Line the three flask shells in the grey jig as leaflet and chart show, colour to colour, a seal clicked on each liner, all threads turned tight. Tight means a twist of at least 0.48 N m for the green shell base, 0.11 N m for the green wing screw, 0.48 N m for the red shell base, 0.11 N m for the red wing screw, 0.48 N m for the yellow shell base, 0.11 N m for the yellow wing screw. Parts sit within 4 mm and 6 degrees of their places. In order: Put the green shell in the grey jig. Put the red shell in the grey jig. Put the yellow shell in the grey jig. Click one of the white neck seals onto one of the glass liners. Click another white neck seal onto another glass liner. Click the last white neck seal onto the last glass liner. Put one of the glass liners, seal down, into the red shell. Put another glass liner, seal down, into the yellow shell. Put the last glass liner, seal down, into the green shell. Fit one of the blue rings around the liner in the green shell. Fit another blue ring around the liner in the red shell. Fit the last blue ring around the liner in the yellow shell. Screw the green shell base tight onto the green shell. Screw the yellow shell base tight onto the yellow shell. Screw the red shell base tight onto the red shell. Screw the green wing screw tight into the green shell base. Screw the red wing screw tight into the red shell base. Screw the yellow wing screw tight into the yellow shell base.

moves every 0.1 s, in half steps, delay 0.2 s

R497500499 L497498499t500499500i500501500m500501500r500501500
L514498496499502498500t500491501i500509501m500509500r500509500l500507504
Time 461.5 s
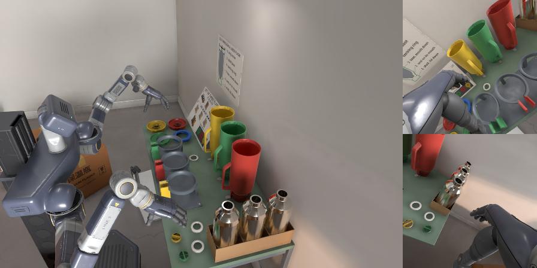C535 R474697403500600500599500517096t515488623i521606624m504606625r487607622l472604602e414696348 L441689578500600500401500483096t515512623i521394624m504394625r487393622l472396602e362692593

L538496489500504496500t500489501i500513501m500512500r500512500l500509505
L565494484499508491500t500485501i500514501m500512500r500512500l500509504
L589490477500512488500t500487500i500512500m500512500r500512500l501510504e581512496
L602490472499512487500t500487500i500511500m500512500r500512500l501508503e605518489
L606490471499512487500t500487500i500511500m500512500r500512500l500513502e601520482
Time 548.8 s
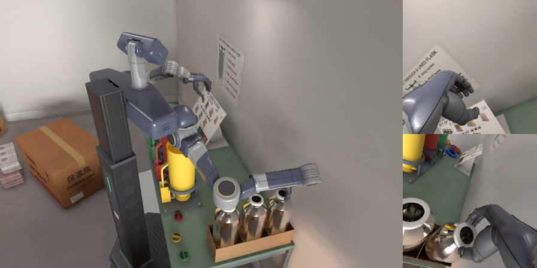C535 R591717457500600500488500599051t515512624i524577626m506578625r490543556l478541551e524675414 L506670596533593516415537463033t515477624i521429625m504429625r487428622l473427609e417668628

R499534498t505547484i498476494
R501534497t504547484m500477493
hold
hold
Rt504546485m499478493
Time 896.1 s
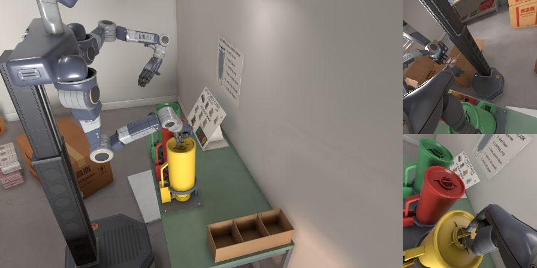C535 R479695514502600504544495590004t515533624i516561625m507543574r490540566l478539559e401675472 L429665617494600505551499586096t515536606i521370607m504369608r487369605l469375584e376599625

hold
R498506497500494500500
R496516498500486500500
R496516498499508503500
R496508498499546503500
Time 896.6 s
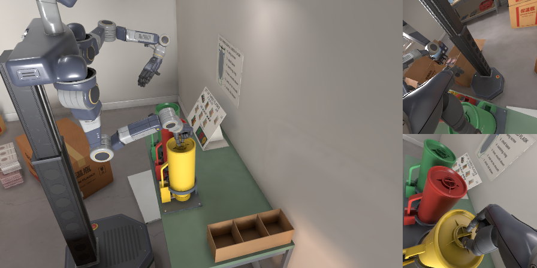C535 R479696514502600504540496591005t515532624i516561625m507543574r490540566l478539560e401674473 L429665617494600505551499586096t515536606i521370607m504369608r487369605l469375584e376598625

R496502498500570500500
R498502497499580498500t501500500e480510435
R499500498499584498500
R499500498501594497500t502499500e481498507
R500502500501602497500
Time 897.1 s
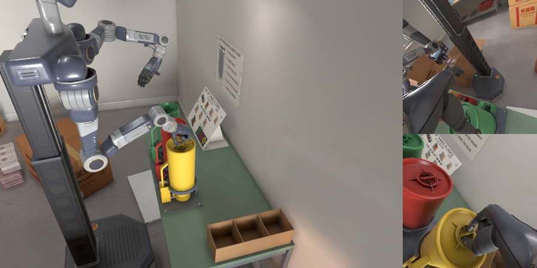C535 R479697514502600502580497560005t514533624i515562625m507543574r490540566l478539560e397677460 L428665617494600505551499586096t515536606i521370607m504369608r487369605l469375584e376599625

R499502498500610500500
R497502499498616501500
R499502498497618499500
R499502498497618499500t501500501
R501502497497618499500
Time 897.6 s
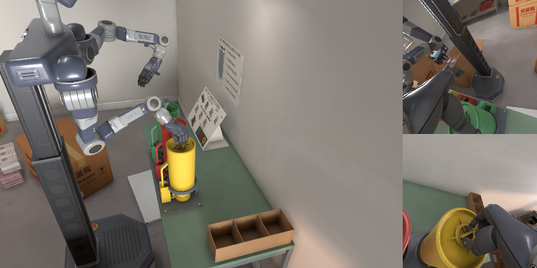C535 R478698515503600499593497465006t515532624i516562625m507543574r490540566l478539560e389671479 L429665617494600505551499586096t515536606i521370607m504369608r487369605l469375584e376599625

R502500496498616501500
R502500496498604501500
R500500496497584499500t500498500i499501500e571440556
R500498496500538500500t500497500i499502500
R498494497500486500500i500502500
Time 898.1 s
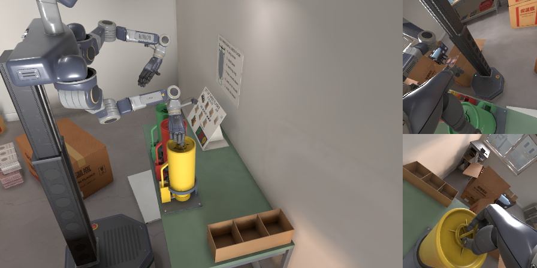C535 R479697515500600496518496402006t515532625i515562625m507543574r490540566l478539560e401652508 L429665617494600505551499586096t515536606i521370607m504369608r487369605l469375584e376599625

R495490496500438500500t501498500
R495486496501404502500
R497486495501388502500t500501500e430566418
R498488497502384499500e446566402
R501494497502384499500
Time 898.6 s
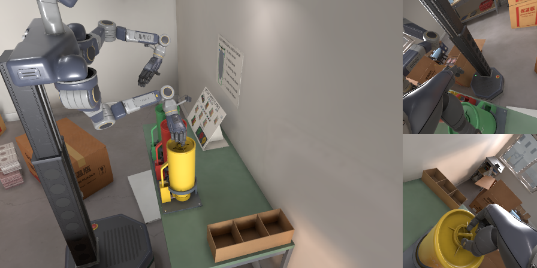C535 R479695515501600497557496418010t516529625i515564625m507543574r490540566l478539560e395656503 L429665617494600505550499586096t515536606i521370607m504369608r487369605l469375584e376598625

R500498496500384500500
R500498496500384500500
R500498496502386499500
R500500496503394501500
R498500497501404502500
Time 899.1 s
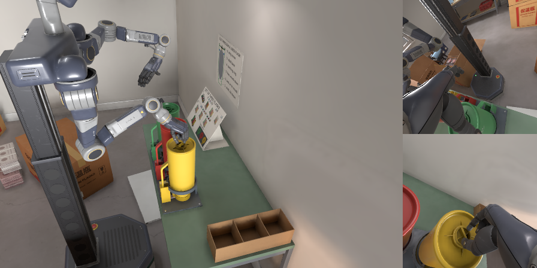C535 R479694515504600500599496514008t515530625i515564625m507543574r490540566l478539560e390673472 L429665617493600505551499586096t515536606i521370607m504369608r487369605l469375584e376599625

R498502497501410502500t500501500
R498504497501410502500t500507498i500495499e526490566
R498502497501408502500t500502500i500498500
R499500498501402502500t500507498i501494498m500500499r500500499l501500499
R502500496503392501500t500498501i500501501m499500500r500500501l501500500
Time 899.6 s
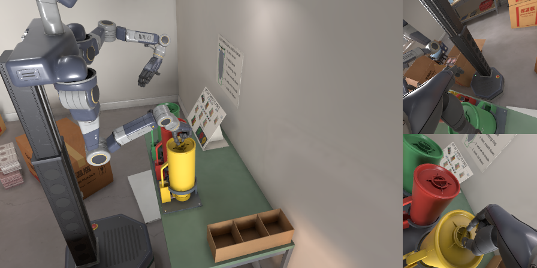C535 R478694514502600503551497586004t515533624i515561625m507543574r490540566l478539560e398675469 L429665617494600505551499586096t515536606i521370607m504369608r487369605l469375584e376599625

R504500495503400501500r500500501e594464556
R503502493502424499500i499503501m500500501
R500504496500454500500
R495502496500480500500
R496498498
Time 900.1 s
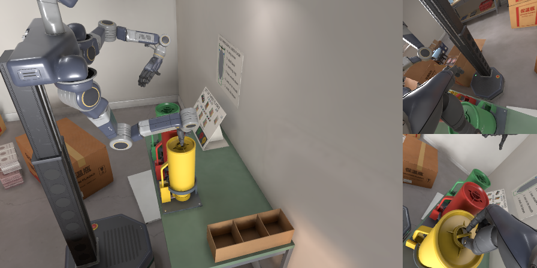C535 R479695514499600504471495595005t515533625i515562626m506543574r490540567l479539560e419668484 L429665617493600505551499586096t515536606i521370607m504369608r487369605l469375584e376598625

hold
hold
R501510497498508501500
R501518497498518501500
R499514498500550500500
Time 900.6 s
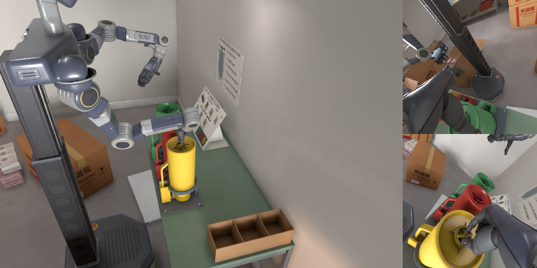C535 R479695514499600504467496594005t515532625i515562625m506543574r490540567l479539560e421667485 L429665617494600505551499586096t515536606i521370607m504369608r487369605l469375584e376598625

R497504499500584500500e423526469
R495502496499598498500r500500499
R497504495499598498500
R499504494500594500500e436524417
R500502496500590500500t501499500
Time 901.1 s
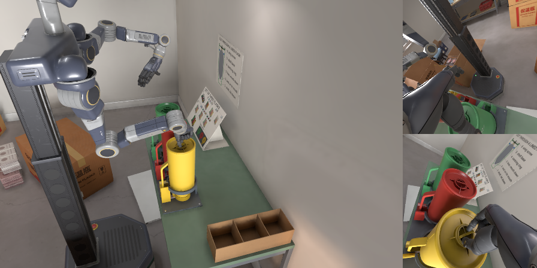C535 R479698514501600503530497596005t515532625i515562625m506543574r490540566l479539560e406673477 L429665617494600505551499586096t515536606i521370607m504369608r487369605l469375584e376598625

R501502497499586498500i500499500
R502500499501586497500
R500500500501588497500e480496510
R499502498499594498500t500499500
R497502499499604498500
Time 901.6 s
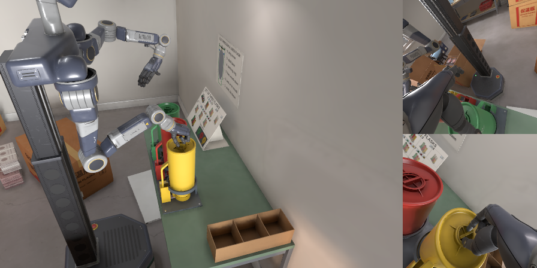C535 R479698514503600502590497542006t515532625i515562625m506543574r490540566l479539560e396677460 L429665617493600505551499586096t515536606i521370607m504369608r487369605l469375584e376599625

R497502499499614498500
R499502498498618501500
R499502498498618501500t501500500
R501502497497618499500
R501502497497616499500t501500500
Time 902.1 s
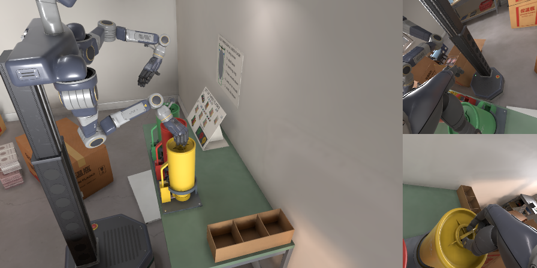C535 R479698514502600498583497445006t514531624i515562626m506543574r490540566l479539560e389667486 L429665617494600505551499586096t515536606i521370607m504369608r487369605l469375584e376599625

R501500497498610501500e582422586
R501498497498586501500t502498500i500502500
R501496497500526500500
R500492496500464500500
R495486496501420502500t501499500e435546457
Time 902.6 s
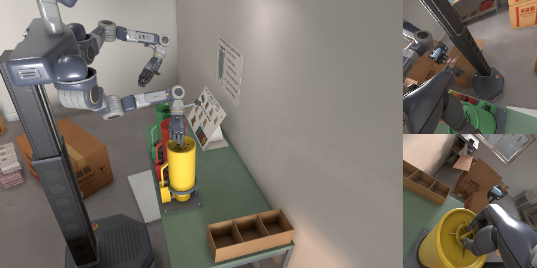C535 R479698515500600495508495400007t515531624i515562625m506543574r490540566l479539560e405649511 L429665617493600505551499586096t515536606i521370607m504369608r487369605l469375584e376599625

R495484496501394502500e425560433
R496486498502384499500t499500500e436568408
R498492497502384499500t499501500
R500496496500384500500
R502498496500384500500
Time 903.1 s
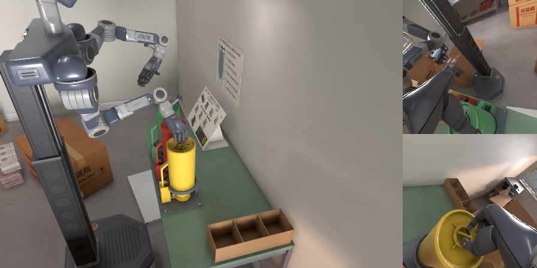C535 R479695515503600498581496441009t516529624i515563626m506543575r490540566l479539560e390662496 L428665617494600505550499586096t515536606i521370607m504369608r487369605l469375584e376598625

R501500497500386500500
R498500497501390502500
R497500495501400502500
R497500495503408501500
R498502497502410503500t500502499i500497499
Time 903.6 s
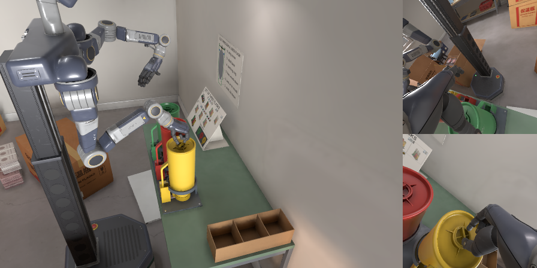C535 R479694514504600501591497542008t515530624i515563626m506543575r490540566l479539560e393676465 L429665617493600505551499586096t515536606i521370607m504369608r487369605l469375584e376599625

R498504497502408503500t501510498i502489497m500500498r500500498l500500498e535484582
R501500497503406501500t500504499i500496499m500500499r499500500l499500500
R502500499503396501500t501511497i502489497m500500498r500500498l500500498
R502498496500392500500t500495501i499505501m500500501r500500501l500500501
R503500493502412499500t499495502i499506502e584468543
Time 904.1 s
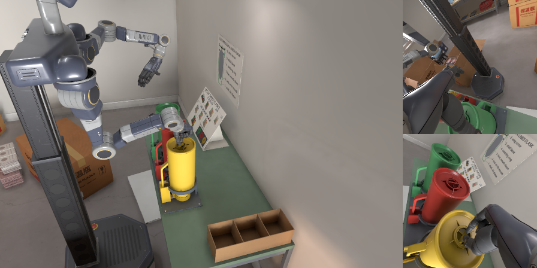C535 R479695515501600503526496597000t516536623i516557624m507543573r490540565l478539559e403674475 L429665617494600505551499586096t515536606i521370607m504369608r487369605l469375584e376599625

R501504495501440502500
R496502498500468500500
R496500498
R498500497500498500500
hold
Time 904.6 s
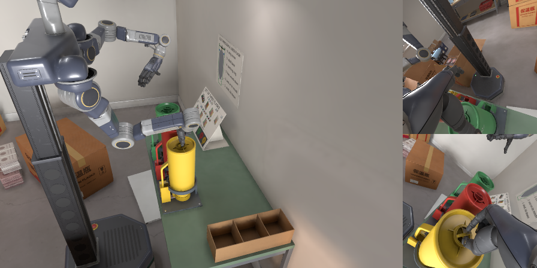C535 R479695514499600504466496594005t515532624i516561625m507543574r490540566l479539559e421667485 L429665617493600505551499586096t515536606i521370607m504369608r487369605l469375584e376599625

hold
R499510498500504500500
R498518497500512500500
R496514498500546500500
R496504498500584500500
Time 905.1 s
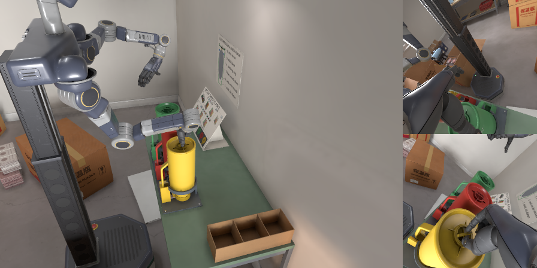C535 R479697514498600504468496595005t515532625i516561626m507543574r490540566l479539559e421668485 L429665617493600505551499586096t515536606i521370607m504369608r487369605l469375584e376599625

R495502496500600500500e409530449
R495504496500600500500t501500500
R498502497500596500500t502500500
R501502497499590498500
R501502497499586498500t502499500
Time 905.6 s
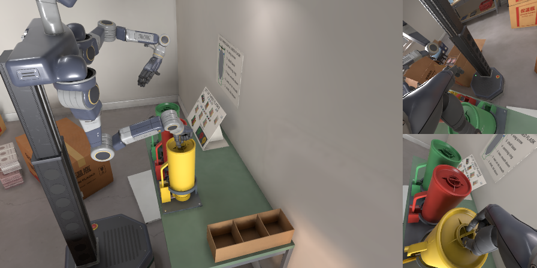C535 R479698514501600503545497589005t514533624i516562626m507543574r490540566l479539559e402674473 L428665617494600505550499586096t515536606i521370607m504369608r487369605l469375584e376599625

R501500497501586497500e487504463
R502500499501588497500
R500500500501594497500t501499500
R497502499500604500500
R497502499498614501500i499500499
